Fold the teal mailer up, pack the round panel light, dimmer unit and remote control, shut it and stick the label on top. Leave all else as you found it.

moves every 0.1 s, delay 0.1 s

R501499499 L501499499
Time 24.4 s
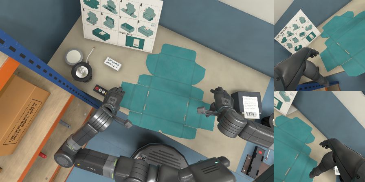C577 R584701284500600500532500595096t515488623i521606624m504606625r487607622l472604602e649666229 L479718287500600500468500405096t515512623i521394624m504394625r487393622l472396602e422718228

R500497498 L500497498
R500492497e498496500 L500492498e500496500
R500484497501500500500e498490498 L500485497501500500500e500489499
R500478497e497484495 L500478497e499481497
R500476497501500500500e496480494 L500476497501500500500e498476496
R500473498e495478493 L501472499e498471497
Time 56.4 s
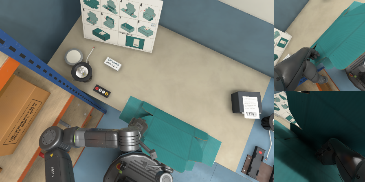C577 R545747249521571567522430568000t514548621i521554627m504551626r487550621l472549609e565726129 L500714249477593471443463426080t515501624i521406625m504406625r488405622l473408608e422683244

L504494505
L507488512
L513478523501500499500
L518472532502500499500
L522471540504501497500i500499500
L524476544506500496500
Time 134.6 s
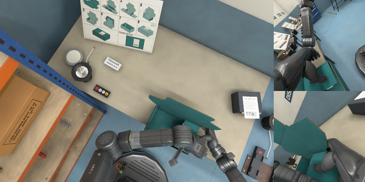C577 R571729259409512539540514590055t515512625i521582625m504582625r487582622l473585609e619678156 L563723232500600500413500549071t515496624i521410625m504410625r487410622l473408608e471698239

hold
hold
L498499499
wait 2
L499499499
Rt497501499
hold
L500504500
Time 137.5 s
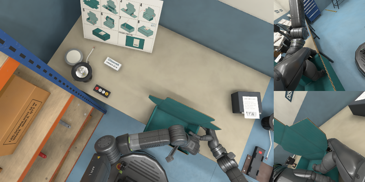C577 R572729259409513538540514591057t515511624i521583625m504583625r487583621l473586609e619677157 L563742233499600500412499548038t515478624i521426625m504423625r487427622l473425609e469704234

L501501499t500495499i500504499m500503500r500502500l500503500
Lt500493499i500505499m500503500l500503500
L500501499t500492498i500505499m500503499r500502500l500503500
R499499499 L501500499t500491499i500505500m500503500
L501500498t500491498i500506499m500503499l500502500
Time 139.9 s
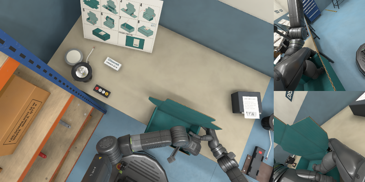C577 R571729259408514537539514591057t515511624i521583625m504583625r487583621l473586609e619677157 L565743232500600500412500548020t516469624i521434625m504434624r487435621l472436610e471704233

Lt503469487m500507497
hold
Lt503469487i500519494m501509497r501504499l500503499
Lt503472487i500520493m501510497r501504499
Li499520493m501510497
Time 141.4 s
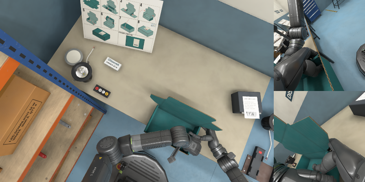C577 R571729259408514537539514591057t515511624i521583625m504583625r487583621l473586609e619677157 L566743232500600500412500548003t516459622i525441624m504441624r488440620l472440609e471704233

R499499499 Lt503470484i495521491m501511495r500502500l501501500
R501504499500501500500
R502509498500502500500
R502511498500502500500 Lr500504499
R501510498
R501511498t496500500
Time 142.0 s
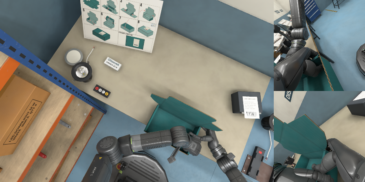C577 R572731259409514539540514590058t517510624i521583625m504583625r487583621l473586609e618679156 L566743232500600500412500548003t517459622i525442625m505441624r488440621l473440609e471704233

R500512498t493501500
R499513498t490501500
R499515498
Rt486503500 Li494521490r501504499l501501500
Rt482504500
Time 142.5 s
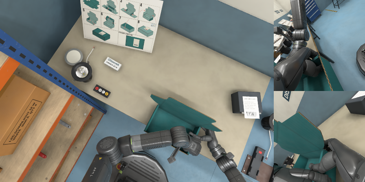C577 R573733259409513539541515590061t528507624i521583625m504583625r487583621l473586609e617680157 L566743232500600500412500548003t517460622i525442625m505441624r487441621l473440609e471704233

R499511497501501499500t480505500 Ll499501500
Rt478506500 Lt503468483i491521490
Rt476507500
Rt474508499 Li492522489m499509496l501501500
R500509498t475507499i500501500m500501500r500501500l500501500 Li496521490
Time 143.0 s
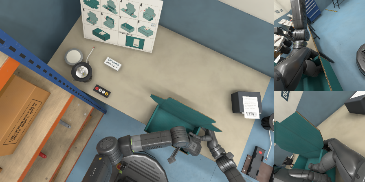C577 R573734259409514540542516590062t528507624i521583625m504583625r487583621l473586609e617680157 L566743232500600500412500548003t516461623i524443624m505442623r488441621l472441609e471704233

R501507498t475508498 Lt505468483i497520491m500509496r500504498
R502504498t475506498i500502500m500502500r500502500l500502500 Li501518492
R503502499t475506497m500501500
R503500499502501499500t476505497m500502500r500502500 Li499520490
R504499499i500501500m500501500
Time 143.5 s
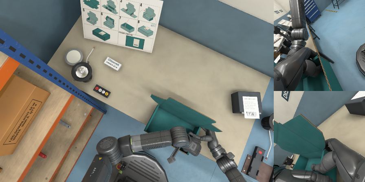C577 R573732259409514540542516589061t517509624i521585625m504585625r487585621l473588609e618679156 L566743232500600500413500548003t516460622i523442625m504442624r488441621l474441609e471704233

R505498499t483504498i500501500m500501500r500502500l500501500
R505497499t487503498m500501500
R510496497502500499500t491503499i500501500
R518497493501500497500t495503499e507489496
R529496488500499494500t498502500 Lt505470484i499520491l500503499
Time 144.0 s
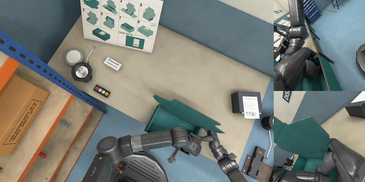C577 R574729259410515541543515589062t504509623i521586625m504586625r487587621l473589609e620678154 L566743232500600500413500549003t515460622i521442624m504441624r488441621l474440609e471704233

R538495482498499491500t499501500
R541493478497498486500t500501500i500499500m500499500r500499500l500499500
R540491475495497480500t500501500 Li493522489r501505498
R532486475494497476500t507499500
R524485473494497474500t509498500
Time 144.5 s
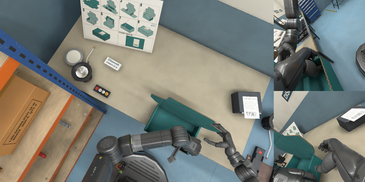C577 R591727250414533538544511589060t506511624i521586625m504586625r487587621l473588609e627664148 L566743232500600500413499548003t517461623i527443624m504442624r488442620l474441609e471704233

R512485470496497473500t507496500i500501500m500501500r500501500l500501500
R500483466499497473500 Lt504468483i497521490l499500500
R491482463500497473500t501496500i500503500m500503500r500502500
R487480462501496473500l500502500
R487481465500496475500t500497500i500503500m500503500r500503500l500503499 Lt506469483i501519491
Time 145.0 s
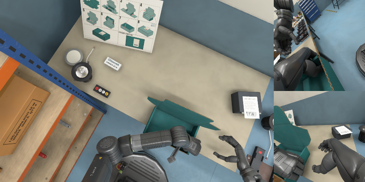C577 R598721234437570533542496591064t515507624i521586625m504587625r487587621l473589609e632648131 L566743232500600500412500548003t515460623i519442624m504442624r488443620l473442608e471704233

R488484469500497478500 Li502518492
R491489478500498484500
R495495489500499492500 Li500520491m501509495r500501500
hold
hold
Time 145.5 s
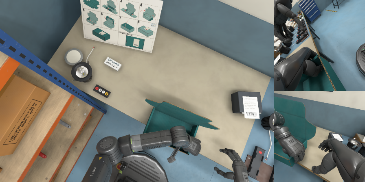C577 R594715221462587531535482592070t515504624i521589625m504589625r487590622l473590609e632644119 L566743232500600500412500548003t515460623i519442624m504442624r488443620l473442608e471704233

Li504518493r500502499
R498499500 L500500501
L504500507i503519492r500501500
L509500514t503470484i501521490m500508496
L514500521
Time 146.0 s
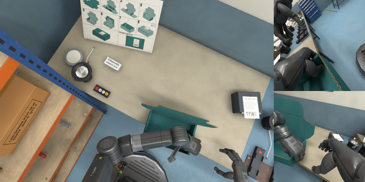C577 R594715221462587531535483592070t515504624i521589625m504589625r487590621l473590609e632644119 L566743233500600500412500548003t518460622i520441625m505443623r488445619l473442608e471704233

L516500524
L516500525t499469484i495522490r500502499
L517500525t500466480i493518492m500506498r500501500
L515500523
L513500520i498520491
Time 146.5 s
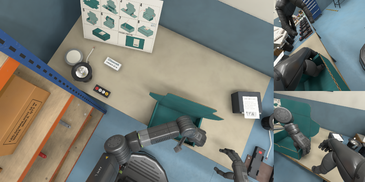C577 R594715221461587531535483592070t515504624i521589625m504589625r487590621l473590609e632644119 L574743244499600500412500548002t520460622i522441625m504443623r488445620l473442608e481698235

L507500512t502469482i501523490m500507497r500501500
hold
hold
hold
Lt501484493i501512496m500504499
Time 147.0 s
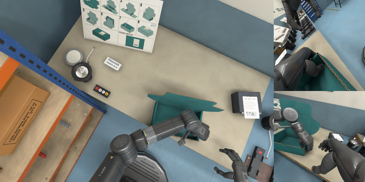C577 R594715221461587531535483592070t515504624i521589625m504589625r487590621l473590609e632644119 L577743249500600500412500548002t519458622i518440625m504443623r488446620l473442608e486694235

Lt501500500i501500500m501500500
Lt500501500i501499500m500499500r500499500l500499500
Lt500501500i501498500m500498500r500498500l500498500
Lt500502500i500498500m500498500r500497500l500497500
L499499500t500502500i500498500m500497500r500496500l500496500
Lt498511501i500493500m500492501r500490501l500491500
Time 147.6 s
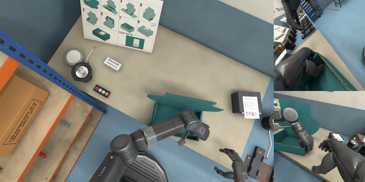C577 R594716221461587531535483592070t515504624i521589625m504589625r487590621l473590609e632644119 L577744249500600500412500548007t520461622i519437625m504441624r488444620l473440608e486694235

Lt496513501i501494500m500492501r499490501
Lt496510501i502496500m500495501r499492501l500494501
Lt497505501i502501500l499497501
L499494499t499502501i501501500m500499501r500498501l499498500
L500486499500501500500r500498501
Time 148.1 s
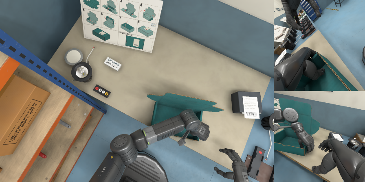C577 R594715221461587531535483592070t515504624i521589625m504589625r487590621l473590609e632644119 L578744249500600500412499548026t516473624i520431625m504433625r487433621l473431609e486694235

L500472499500503500500t500503500i500497500m500496500r500496501l500496500
L499457499m500497500r500497500
L495450501t500505500i500495500m500495500r500495500l500495500
L490453503499496499500
L482465506499490498500t500506500i500495500m500495500r500495500l500495500
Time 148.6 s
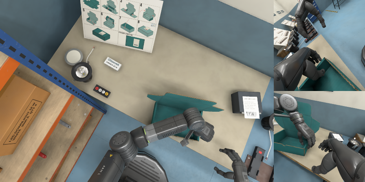C577 R594715221461587531535483592070t515504624i521589625m504589625r487590621l473590609e632644119 L577729249500600501414499550033t515477624i521429625m504429625r487429622l472426609e486690239

L474478510499483498500
L468487512499478498500t500505500i500496500m500496500r500496500l500496500
L466490512499477497500t500504500i500497500m500496500r500496500l500496500
L465490512499477497500t500505500i500496500m500495500r500495500l500495500
L465491512500476497500t500504500i500496500m500496500r500495500l500496500
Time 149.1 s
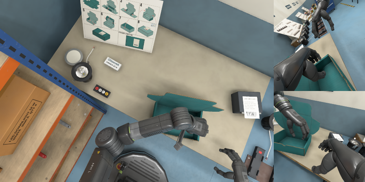C577 R594715221461587531535483592070t515504624i521589625m504589625r487590621l473590609e632644119 L565717254504600500403504524046t515484624i521423625m504423625r487422622l472420609e470694242

L464492512500475497500t500504500i500496500m500496500r500496500l500496500
L462493511500475497500t500504500i500496500m500496500r500496500l500497500
L459494511500475497500t500504500i500496500m500496500r500496500l500496500
L456496511501474496500t500505500i500495500m500495500r500495500l501499500
L454496512502472496500l500497500
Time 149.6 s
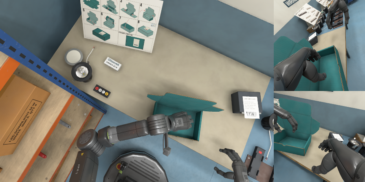C577 R594716221461587531535483592070t515504624i521589625m504589625r487590621l473590609e632644119 L547714260509600502402509482058t515490624i521417625m504416625r487416622l472414609e450700240

L454496511502472497500t500505500i500495500m500495500r500495500l500495499
L458496511501474497500r500497500l500499500
L463497510501477497500t500505500i500495500m500496500r500496500l500496499
L473498507501484498500i500497500
L486499503
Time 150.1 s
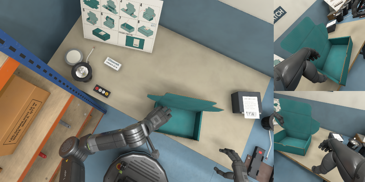C577 R594715221461587531535483592070t515504624i521589625m504589625r487590621l473590609e632644119 L526712266513599510421517440071t515496624i521410625m504410625r487410622l473410609e432704232

L496499501500498500500
hold
hold
hold
hold
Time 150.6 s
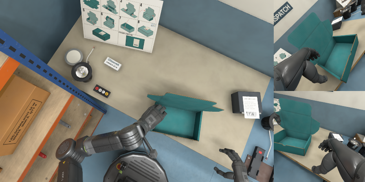C577 R594715221461587531535483592070t515504624i521589625m504589625r487590621l473590609e632644119 L523712267513598511426518435074t515498624i521408625m504409625r487408622l473408608e430704231

L498504493502495499500t500497500i500502500m500501500r500502500l500501500
L496507486504490498500t500491501i500505501m500502500r500505500l500503501
L496509480505486497500t500496500i500505500m500504500r500504500
L496508480505485497500t500489500i500506500r500505500l499502500
L496510480505485497500t500501500i500499500r500501500l499499500
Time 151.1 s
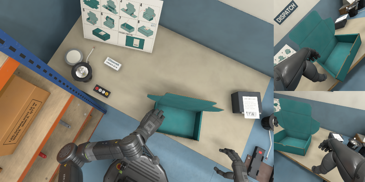C577 R594715221461587531535483592070t515504624i521589625m504589625r487590621l473590609e632644119 L522714262514597518436523426065t515492625i521413626m504411625r487412622l473412610e429708226

L496510481506485497500t500497500i500503500m500505500r500505500l499501499
L496510481506486497500i500504500m500505500
L496509481506486497500t500497500i500503500m500505500r500505500l500501499
L496510482506486497500t500497500i500504500m500505500r500504500l500504500e505513474
L496511483505487497500t500492500i500504500m500502500r500505500l500506500
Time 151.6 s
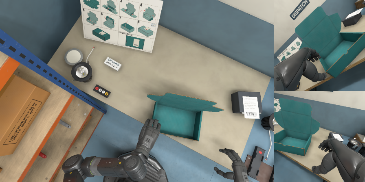C577 R594715221461587531535483592070t515504624i521589625m504589625r487590621l473590609e632644119 L520719253514594531458534416056t515488625i521417626m504417625r487418622l472415609e432717212

L496513485505488497500t501479497i500512499m500505499r500504500
L496515487506490498500t500498500i500503500m500504500r500504500
L497516488507491498500t500499500i500504500m500505500r500504500l500504500
L498517490506492498500t499503501i500503500m500504500r500505500l500505500
L498519491506493498500m500505500r500505500l500505500
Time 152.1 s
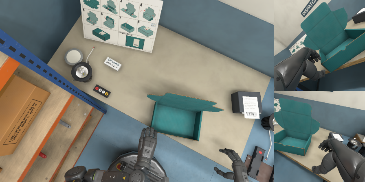C577 R594715221461587531535483592070t515504624i521589625m504589625r487590621l473590609e632644119 L518726246511590543476544414041t515480624i521425626m504424625r487424622l472422609e433722200

L498520493506495499500t500494499m500502500r500505500l500505500
L498521494506496499500t502480495i500510498m500506499r500504500l500504500
L498521495506496498500t500497500i500504500m500504500r500505500l500504500e496501490
L498522495506496498500t500500501i500503500m500505500l500504500e497501491
L498521497506496499500t499504502i500501501m500504500r500504500l500505500e499501493
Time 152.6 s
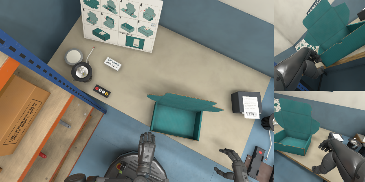C577 R594715221461587531535483592070t515504624i521589625m504589625r487590621l473590609e632644119 L518736243510584553485554417021t516468623i521434625m504431625r487432622l472429609e431723192

L500517505505497499500t500500501i500503501m500504501
L502512515503498499500t501493498i500503499m500502499l500502500
L503506523t501484496i500508498m500504499
L502502525t500501500i501500500m500501500
L502500526i500498501
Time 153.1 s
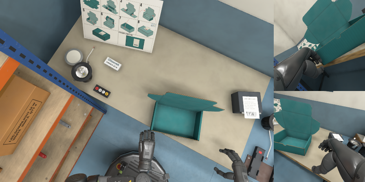C577 R594715221461587531535483592070t515504624i521589625m504589625r487590621l473590609e632644119 L519743248508581558489559420010t516462622i521439624m504436624r487435622l472433609e432723192

L502499527
L502499527
L501499526e504497516
L501500525e504496516
L501499522t500501500i500499500m500499500r500499500l500499500e503497514
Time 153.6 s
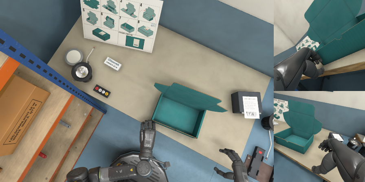C577 R594715221461587531535483592070t515504624i521589625m504589625r487590621l473590609e632644119 L520743261508581558488559420020t515471624i521436625m504435625r487435622l472433609e434723199

L498496510
L493493496t500502500i500498500m500498500l500498500
L490491487r500499500
L490491487
L494495492
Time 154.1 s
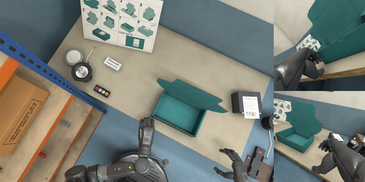C577 R594715221461587531535483592070t515504624i521589625m504589625r487590621l473590609e632644119 L518740262508581558488559420024t515472624i521434625m504434625r487433622l473431609e433722201

L497498498
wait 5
L500500500
hold
hold
L500499501
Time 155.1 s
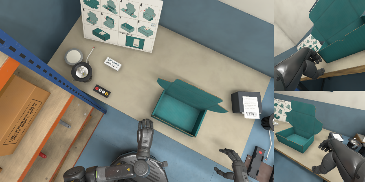C577 R594715221461587531535483592070t515504624i521589625m504589625r487590621l473590609e632644119 L517740261508581558488559420024t515473624i521434625m504433625r487433622l473431609e431722200

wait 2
L496488506496501503500t500501500i500499500m500499500r500499500l500499500
L492476512491502506500t500503500i500497500m500497500r500497500l500497500
L489464523486502510500t500504500i500496500l500496500e506490531
L488462531483501512500r500497500e515487541
L491468542483497513500t500504500i500496500m500496500r500496500l500496500e527486546
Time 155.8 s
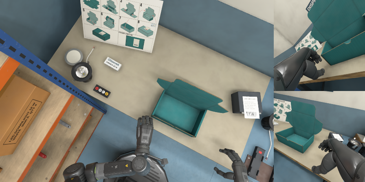C577 R594715221461587531535483592070t515504624i521589625m504589625r487590621l473590609e632644119 L514732265503587549483549414028t515475624i521432625m504431625r487431622l473429609e432720205

L494480549484494513500m500497500
L496490555486493513500t500505500i500495500m500495500r500495500l500495500
L494494556488494512500t500503500i500498500m500498500r500498500l500498500
L490499557489497511500t500505500i500495500m500495500r500495500l500495500
L486503556490500508500t500502500i500498500m500498500r500498500l500498500
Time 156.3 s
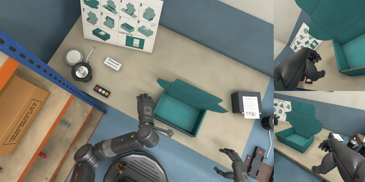C577 R594716221461587531535483592070t515504624i521589625m504589625r487590621l473590609e632644119 L510723288479595524482521404039t515480624i521426625m504426625r487425622l473423609e447712226

L483508555492504506500t500505500i500495500m500495500r500495500l500495500
L481509554493506505500t500502500i500498500m500498500r500498500l500498500
L477509552494508504500t500505500i500496500m500495500r500496500l500496500
L472507550496509502500t500502500i500498500m500498500r500498500l500498500
L465505545497511500500t500504500i500496500m500497500r500496500l500497500
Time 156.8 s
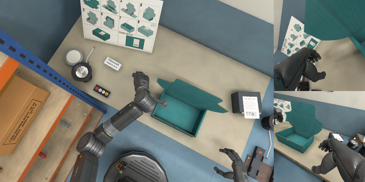C577 R594715221461587531535483592070t515504624i521589625m504589625r487590621l473590609e632644119 L502726315469594511475503403049t515485624i521421625m504421625r487421622l473418609e451701239

L460502542498512499500i500498500r500498500e477481513
L456500539499513498500t500503500i500497500m500497500r500497500l500498500
L454498537500513498500l500498500
L453498536500514497500t501502500i500498500l500498500
L456499533500513497500m500499500r500499500
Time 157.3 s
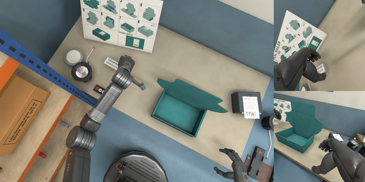C577 R594715221462587531535483592070t515504624i521589625m504589625r487590621l473590609e632644119 L483728336472595512456498410057t514489624i521417625m504417625r487417622l473415609e442691245

L465506525501510497500
L479513515501506499500
L490512506
hold
hold
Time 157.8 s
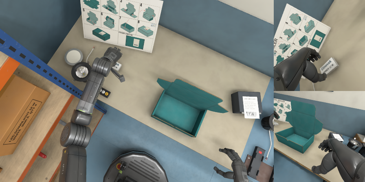C577 R594715221462587531535483592070t515504624i521589625m504589625r487590621l473590609e632644119 L469732348477596515443499418059t515490624i521416625m504416625r487416622l473413609e439686248

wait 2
L500499499
hold
L501499498
L501498498
hold
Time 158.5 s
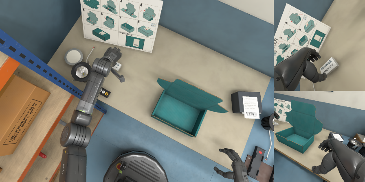C577 R594715221462587531535483592070t515504624i521589625m504589625r487590621l473590609e632644119 L469732348477596516443500418059t515490624i521416625m504416625r487416622l473413609e439686248

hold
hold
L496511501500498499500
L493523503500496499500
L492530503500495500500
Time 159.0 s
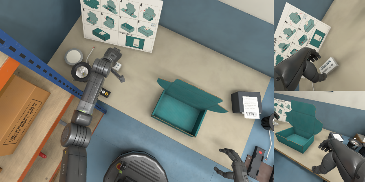C577 R594715221462587531535483592070t515504624i521589625m504589625r487590621l473590609e632644119 L469734348477596515445500417059t515490624i521416625m504416625r487416622l473413609e439686248

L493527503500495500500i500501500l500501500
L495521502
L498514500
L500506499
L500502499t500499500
